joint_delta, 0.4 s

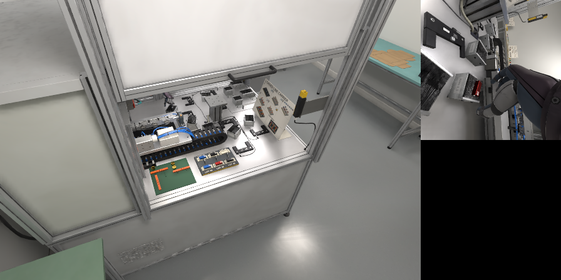R joints 80 26 93 84 -32 -68 -115, 355 -691 139, -6 -55 -83, 96 -25 10, 40, tips 13 4 104, 12 75 105, 5 37 62, -8 34 55, -18 33 50. Torso joints 689. Base. Camera 1047 -2127 1252, -17 70 -69, 97 23 0

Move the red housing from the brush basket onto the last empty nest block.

R430593506319576523408499m500500501r500500500l500500500 B500500500
